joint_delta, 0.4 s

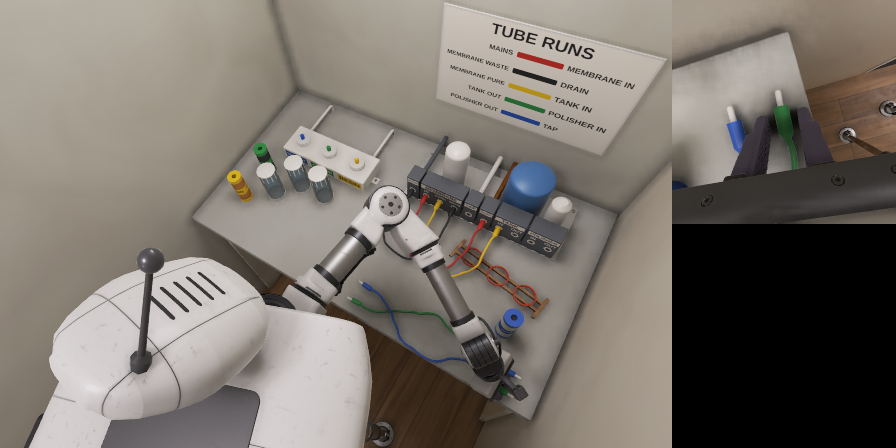R joints 23 95 112 119 111 47 -35, 276 -483 837, -18 -37 -91, -90 43 0, 28. Torso joints 679. Base. Camera 105 -271 1993, 43 22 -87, 20 -97 -15

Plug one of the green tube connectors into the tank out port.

R500499500500500500500472 B500500500
